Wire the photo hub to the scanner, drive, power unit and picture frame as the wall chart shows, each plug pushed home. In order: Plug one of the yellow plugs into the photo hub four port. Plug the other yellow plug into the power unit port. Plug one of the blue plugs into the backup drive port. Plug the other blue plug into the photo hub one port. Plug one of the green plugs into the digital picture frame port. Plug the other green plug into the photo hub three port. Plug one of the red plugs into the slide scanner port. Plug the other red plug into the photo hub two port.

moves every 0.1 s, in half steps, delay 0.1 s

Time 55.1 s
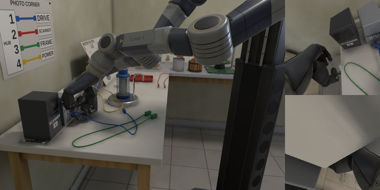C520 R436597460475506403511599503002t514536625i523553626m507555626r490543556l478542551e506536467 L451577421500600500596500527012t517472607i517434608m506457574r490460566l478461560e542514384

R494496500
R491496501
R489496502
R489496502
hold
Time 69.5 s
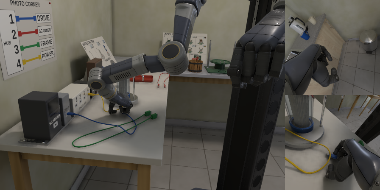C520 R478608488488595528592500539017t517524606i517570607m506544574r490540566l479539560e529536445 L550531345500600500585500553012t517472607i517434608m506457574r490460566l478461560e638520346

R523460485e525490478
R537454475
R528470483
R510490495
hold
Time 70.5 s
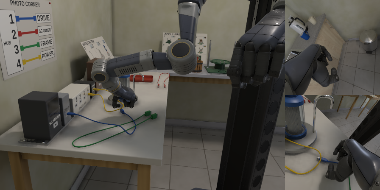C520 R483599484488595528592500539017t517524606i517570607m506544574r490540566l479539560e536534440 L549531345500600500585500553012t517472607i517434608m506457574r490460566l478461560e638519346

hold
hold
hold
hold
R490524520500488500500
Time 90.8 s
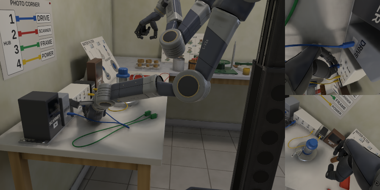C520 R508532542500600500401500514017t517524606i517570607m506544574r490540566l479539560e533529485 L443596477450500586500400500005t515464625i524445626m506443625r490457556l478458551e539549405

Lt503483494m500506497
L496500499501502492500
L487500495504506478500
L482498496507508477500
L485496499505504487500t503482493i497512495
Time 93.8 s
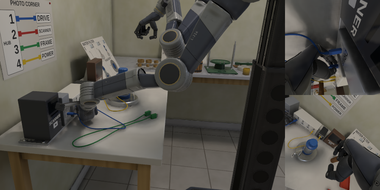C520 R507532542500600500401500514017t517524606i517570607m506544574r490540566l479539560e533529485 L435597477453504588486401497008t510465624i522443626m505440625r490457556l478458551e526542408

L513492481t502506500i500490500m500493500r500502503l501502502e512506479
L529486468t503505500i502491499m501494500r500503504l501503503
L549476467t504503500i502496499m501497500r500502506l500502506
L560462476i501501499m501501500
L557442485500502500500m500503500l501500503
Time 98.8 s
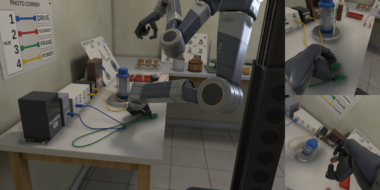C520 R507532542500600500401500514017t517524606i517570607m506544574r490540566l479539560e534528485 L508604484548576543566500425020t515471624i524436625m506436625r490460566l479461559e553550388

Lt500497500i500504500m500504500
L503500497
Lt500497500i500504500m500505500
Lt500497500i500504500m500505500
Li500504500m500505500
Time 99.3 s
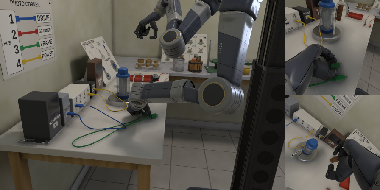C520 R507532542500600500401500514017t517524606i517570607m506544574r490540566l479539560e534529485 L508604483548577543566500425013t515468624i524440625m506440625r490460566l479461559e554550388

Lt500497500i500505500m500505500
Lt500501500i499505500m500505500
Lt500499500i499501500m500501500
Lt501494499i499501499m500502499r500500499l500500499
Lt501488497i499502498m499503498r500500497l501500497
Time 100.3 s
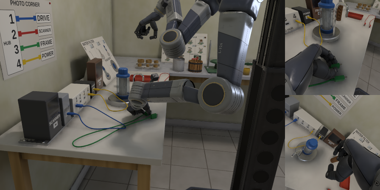C520 R507532542500600500401500514017t517524606i517570607m506544574r490540566l479539560e534529485 L508603483548577543566500425007t515466624i524444625m506444625r490460561l479460555e554550387

L502450501t501492498m500504499l500500498
L502464501r500499497
hold
Lt500492498l500499499
hold
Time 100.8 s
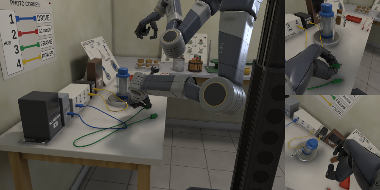C520 R507532542500600500401500514017t517524606i517570607m506544574r490540566l479539560e534528485 L508596483548577543567500425007t515466624i523444626m506444626r490459558l479460553e554549386

Lm500504498r500499499l500499499
hold
L504498500
hold
hold
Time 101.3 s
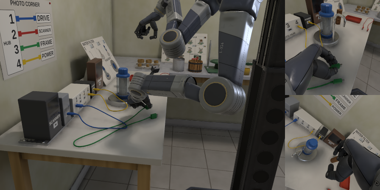C520 R507532542500600500401500514017t517524606i517570607m506544574r490540566l479539560e534528485 L509595483548577543566500425007t514466624i523444626m506444626r490458557l478459551e554549386

L502500501
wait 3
L492484504491486495500t501486495i499506497m499507496r499499500
L481472506483470489500t502478491i498510496m499510494
L476478508480462486500t502476491m499511494
L474490512480460486500t503474489i498512495m499512493l500499500
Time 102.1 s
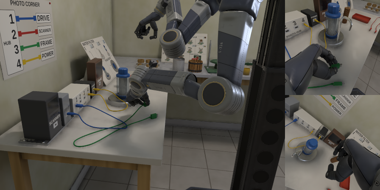C520 R507532542500600500401500514017t517524606i517570607m506544574r490540566l479539560e534528485 L506592484546578543576490436006t514465624i523444625m506445625r490458557l478459551e553549386

L472496511478458483500t503476490m499512494r500499499
L471498510480458480500t503475489m499513493
L471498510485458477500t502476491m500512494
L471498508487456478500t503473489i497513495m500513493
L471498508488456476500t503475489i497512495l500500499
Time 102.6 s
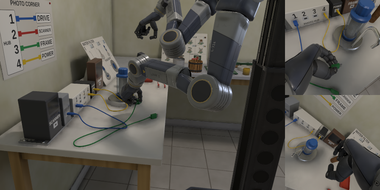C520 R507532542500600500401500514017t517524606i517570607m506544574r490540566l479539560e534529485 L497591487543577547590466473005t514465624i524445625m506444625r490457556l478458551e548550392

L471500508488458474500t503476490i498511495m499512493
L471500508493458474500t503473489i497513495m499514493e451484518
L471498508496458475500t504470487i497515494m499515492
L472498507499458474500t502477491i498511496m499512494
L472500507500458472500t502479491
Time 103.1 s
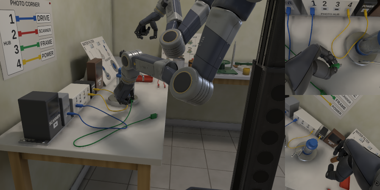C520 R507532542500600500401500514017t517524606i517570607m506544574r490540566l479539560e533529485 L489591490540570559582444511005t514464624i524444626m505444625r490457556l478458550e537547398

L474500507502458473500
L474500507505460474500
L474500507510460474500
L472500507514458475500
L474502505515458478500
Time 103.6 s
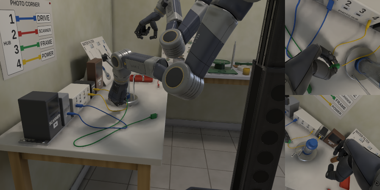C520 R507532542500600500401500514017t517524606i517570607m506544574r490540566l479539560e533529485 L480591493530557576555424535005t514465624i524445625m504444625r490457556l478458550e532545403

L476502506515458478500e498500506
L476502508517458478500
L474500507520458482500
L476502508523460485500
L478502509524458488500
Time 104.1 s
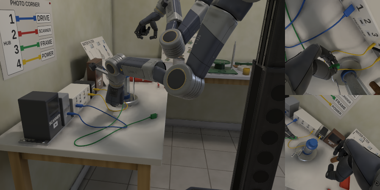C520 R507532542500600500401500514017t517524606i517570607m506544574r490540566l479539560e533529485 L472591495506539592523410536005t514465624i524445625m504444625r490457556l478458550e533546405

L478502509524458488500
L478502509525458490500
L478502509526458495500
L479504509527458497500t503476491i497512495
L477504511529458498500t503478491i497511495
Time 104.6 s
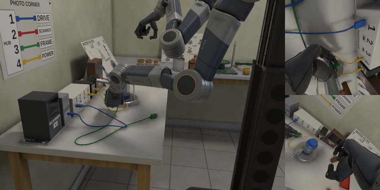C520 R507532542500600500401500514017t517524606i517570607m506544574r490540566l479539560e533529485 L464591498471517594503402519005t514465624i524445625m504444625r490457556l478458550e540549407

L474504514528462500500t504474489i497514494m501514493
L456516514519470501500t505470487i496515493m501515492
L442526512511482500500t505468485i496516493m499517491e447478521
L441520510506492500500t505467485i496516493
L451512505
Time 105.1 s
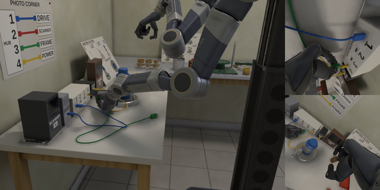C520 R507532542500600500401500514017t517524606i517570607m506544574r490540566l479539560e533529485 L451595501446500584500400500005t514465624i524446625m510445625r490457556l478458550e538549411

L473504503i495516493
Lt504469487i495515494m495516492
Lt504472489i497514495m496515493
L503498499t504475491i499513495m497513494
Li497514494m497515493
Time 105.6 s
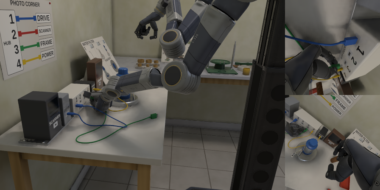C520 R508532542500600500401500514017t517524606i517570607m506544574r490540566l479539560e533529485 L446596502446500584500400500005t514465624i524446626m510444626r490457556l478458550e532545414

Lt504474490
L501498498499498497500
L499498497497498490500
L494498498497498484500
L493498497497496480500
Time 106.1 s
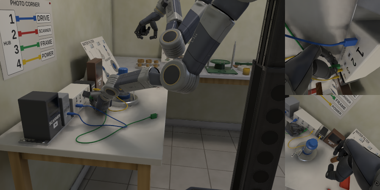C520 R507532542500600500401500514017t517524606i517570607m506544574r490540566l479539560e533529485 L445597502445504584495400501005t513466625i524447626m509445626r490457556l478458550e531545414

L492498499497496480500
L492500499
L493498502500500496500
L494498500
L493496502
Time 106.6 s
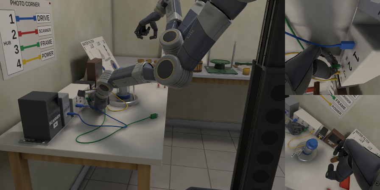C520 R507532542500600500401500514017t517524606i517570607m506544574r490540566l479539560e533529485 L442597502445511583484401503005t513466625i524447625m509444626r490457556l478458550e526542417

L491496501
L487494500t505470488i497514494m496516492
Lt506467485i496516493m495518491
Lt507464483i495517492m495519490
hold
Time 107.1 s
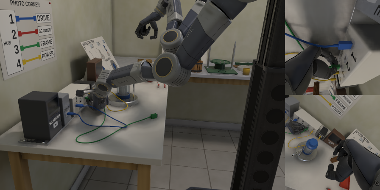C520 R508532542500600500401500514017t517524606i517570607m506544574r490540566l479539560e534529485 L441597502445512583483402503004t512465624i525448625m510444626r490457556l478458550e525540418

hold
L493494502m498520489
L492494504
L488492504
L482490504
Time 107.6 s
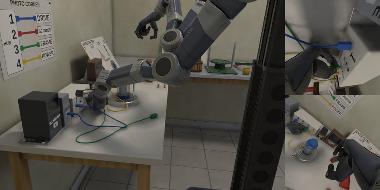C520 R508532542500600500401500514017t517524606i517570607m506544574r490540566l479539560e533529485 L441597501445512583483402503004t510465624i523447625m508444626r490457556l478458550e525540418

L477488504
L474486505
L472486507
L469484508
hold
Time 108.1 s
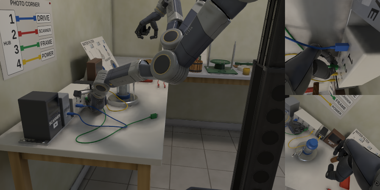C520 R508532542500600500401500514017t517524606i517570607m506544574r490540566l479539560e534529485 L439598501446513583482402503002t506462623i523447626m509443627r490457556l478458550e523539419

L477482511
Lt514472487
hold
L485478511
L494480511
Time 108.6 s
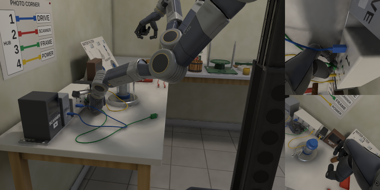C520 R508532542500600500401500514017t517524606i517570607m506544574r490540566l479539560e533529485 L438598501446514583481402504000t503456621i523448625m510439629r490457556l478458550e522538420

L501484509
L509486510
L516488508
L521488506
L524498498t513478491i499506498m495524488e509508486
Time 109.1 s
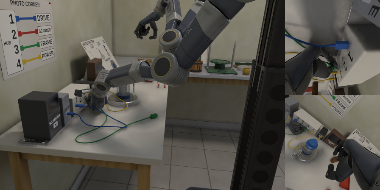C520 R507532542500600500401500514017t517524606i517570607m506544574r490540566l479539560e533528485 L440597502445512583483401503000t504456621i522454623m510439629r490457556l478458550e524540418

L520500497t513483494i500503499m495522489e507506486
L515500495t513482493
L510498497t511481493i498507497
Lt506484493i498506497m505520490
Lt504491497i499503499m506515493
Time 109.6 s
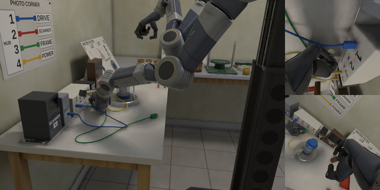C520 R507532542500600500401500514017t517524606i517570607m506544574r490540566l479539560e534529485 L444597501445511583484401503000t513456622i522453624m499441628r490457556l478458550e527542415

hold
Lt504488495i499504498m501519491
Lt504485494i499504498m501520490
Lt505482492i498505497m500522489
hold
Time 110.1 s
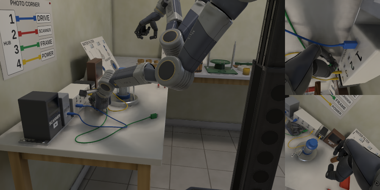C520 R507532542500600500401500514017t517524606i517570607m506544574r490540566l479539560e534529485 L444597501445511583484401503000t512457622i522456623m508438630r490457556l478458550e527542415

hold
hold
L543484495
L580472487497502503500
L577474482486508514500t507480491i500503499m495524488
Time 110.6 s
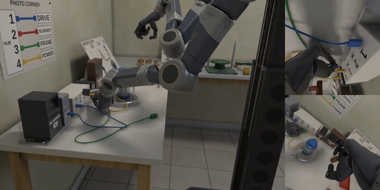C520 R507532542500600500401500514017t517524606i517570607m506544574r490540566l479539560e534528485 L450595501445512583484401503000t510457622i521458621m510438630r490457556l478458550e530544413

L554482482476514523500t508477489i499505498m495525487
L539492482470518529500t508474487i498507497m497527486
L530498483468518533500t507474486i497509495m501527485
L527498485468518533500
L528498483467518530500
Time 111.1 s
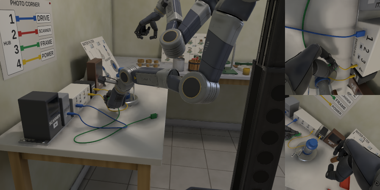C520 R507532542500600500401500514017t517524606i517570607m506544574r490540566l479539560e534528485 L463593496453521586510405528000t512455622i522457622m506438630r490457556l478458550e545551407

L530498483467520530500
L530498483467518532500i496506497
L530498483467518532500t504481492i497503499m498524488
L530500483467518530500t504487495i498502499m498521490r500500499
L528498483469518531500t505483493i499505498m498523489
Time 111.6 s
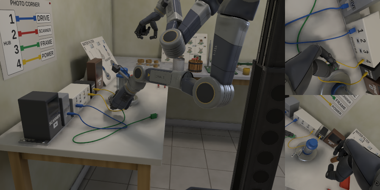C520 R507532542500600500401500514017t517524606i517570607m506544574r490540566l479539560e534528485 L471593491461536585543425551000t512455622i522456623m506438630r490457556l478458550e555553406

L530498483468518533500t506480490i498507496m499525487
L530500483467518532500t505483492i498505497m503522488
L529500485467520530500t505480490i498506497m504523488
L529498485469520531500t506477488i498507496m497526486
L530498483468518533500t507474486i498507496m494528485
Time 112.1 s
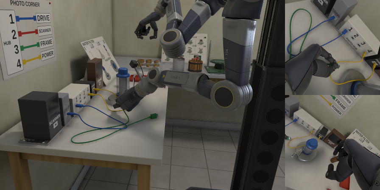C520 R507532542500600500401500514017t517524606i517570607m506544574r490540566l479539560e534528485 L478594487464551578570460559000t512455622i522457622m509437630r490457555l478458550e568555406

L532500484467518532500i497507496
L531502486469518531500t506476487m499529484
L524512488476514525500i498509495e546494509
L517524489483510517500
L508532495490504509500t507483492i500505498m499525487
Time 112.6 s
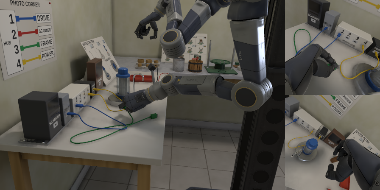C520 R508532542500600500401500514017t517524606i517570607m506544574r490540566l479539560e533529485 L485596483460561569585496552000t512454621i521457622m506437630r490457555l478458550e583553407

L504534500t504491497i499500500m499521490
L501520498t503493498i500499501m500520491
L501506498
L503500499t504491497m500519491
Lt504488495i500501499
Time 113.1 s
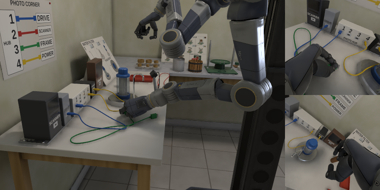C520 R507532542500600500401500514017t517524606i517570607m506544574r490540566l479539560e533529485 L486602482460562567586500552000t512456622i522457623m509438630r490457555l478458550e583553408

Lt503489496m498516493
Lt501497499i500501500m500505498
Lt500501500i500499500m501499500
Lt500503500i500498500m500498499
Lt501504500i500497499m500498499
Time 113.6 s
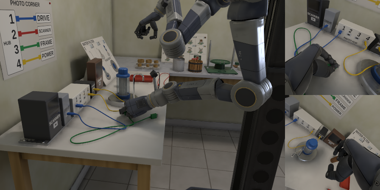C520 R507532542500600500401500514017t517524606i517570607m506544574r490540566l479539560e533529485 L486602482460562567586500552000t511457622i522457623m508435630r490457555l478458550e583553408

Lt501505500i501494501m500497499
Lt503514502i503480503m499492497r500503503l501502502
Lt504513503i502484503m499496497r500502506l501502505
Li500485501m499500497r500501505l501503505
Lt502504501i500492500m499504499r500500507l501501505
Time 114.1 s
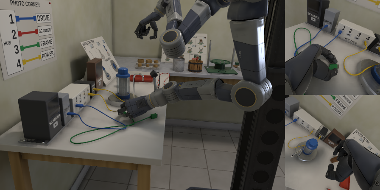C520 R507532542500600500401500514017t517524606i517570607m506544574r490540566l479539560e533529485 L486602482460562567586500552020t513470624i524441625m507429627r490459560l478460554e583553408

Lm499503499
Lr500501503l500499503
Lm500501500r500500502l500500502
Lm500501500r500500501l500500502
hold
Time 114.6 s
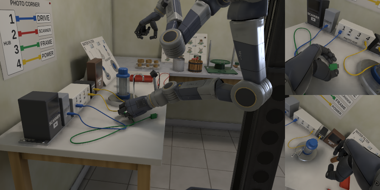C520 R507532542500600500401500514017t517524606i517570607m506544574r490540566l479539560e533529485 L486602482460562567586500552024t515473625i524434625m506433626r490460566l479461559e583553408

hold
L503496499
L503480499499502502500
L502466494496504499500
L503470480486514493500
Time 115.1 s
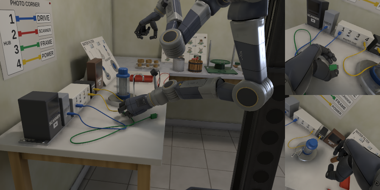C520 R507532542500600500401500514017t517524606i517570607m506544574r490540566l479539560e533529485 L486599482460562567586500551024t515473625i524434625m506433626r490460566l478461560e584553408

L506480466476524491500e513496488
L508484460470530489500
L508486462469532486500
L505490474478522490500
L504494491491510496500
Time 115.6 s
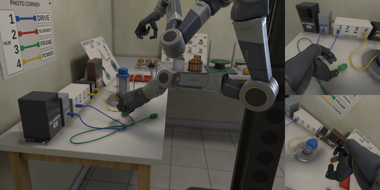C520 R507532542500600500401500514017t517524606i517570607m506544574r490540566l479539560e533529485 L488594473482580558595500530024t515473625i524434625m506433626r490460566l478461560e587552405

hold
hold
hold
Lt500503500i499495501m500502498
Lt500513502i498484503m499513489
L502500501t500527501i497471501m499519473
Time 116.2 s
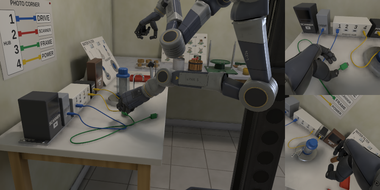C520 R507532542500600500401500514017t517524606i517570607m506544574r490540566l479539560e533529485 L489594472484581556596500528026t515474625i524431626m506435624r490460566l478461560e587552405

Lt501530499i495470498m500519458
Lt500526497i494477496m501510466
Lt500515497i494489497
Lm500501494
Lm500499496
